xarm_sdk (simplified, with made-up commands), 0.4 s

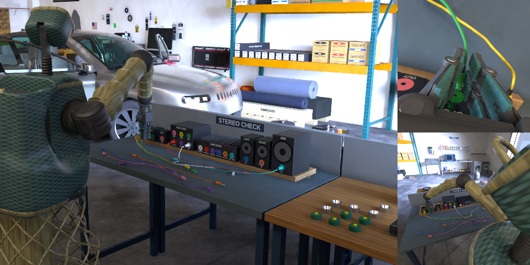R 877 149 65, 0 0 -100, 20 98 0, 11. Camera -1292 -1556 711, 83 51 -22, 53 -85 1
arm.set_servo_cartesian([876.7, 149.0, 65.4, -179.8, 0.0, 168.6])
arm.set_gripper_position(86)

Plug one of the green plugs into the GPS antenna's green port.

arm.set_servo_cartesian([886.2, 148.9, 67.0, -179.8, 0.0, 168.5])
arm.set_gripper_position(2)
